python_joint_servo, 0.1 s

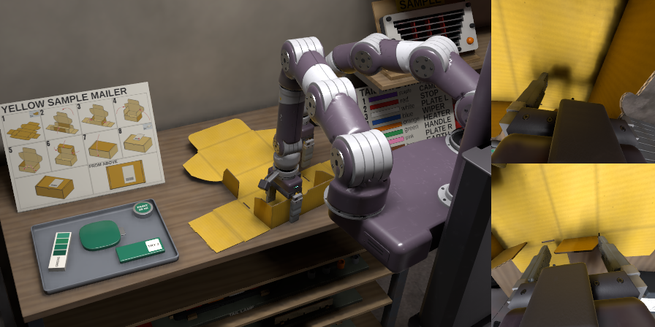R joints -16 64 28 47 0 39 -76, 546 -51 908, 2 0 -100, 100 3 2, 94. L joints -15 73 -4 109 6 1 -78, 406 98 864, 1 0 -100, -100 -4 -1, 94. Torso joints 865. Base. Camera -667 990 2050, 65 -46 -60, -56 -83 3
right.servo_j([-0.278, 1.120, 0.494, 0.826, -0.005, 0.686, -1.324])
right.gripper.move(0.094)
left.servo_j([-0.258, 1.279, -0.069, 1.903, 0.098, 0.021, -1.368])
left.gripper.move(0.094)
torso.move(0.865)
base.move(0.000, 0.000, 0.000)

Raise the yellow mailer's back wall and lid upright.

right.servo_j([-0.285, 1.028, 0.538, 0.906, -0.002, 0.674, -1.320])
left.servo_j([-0.252, 1.310, -0.074, 1.854, 0.140, 0.088, -1.417])
torso.move(0.864)
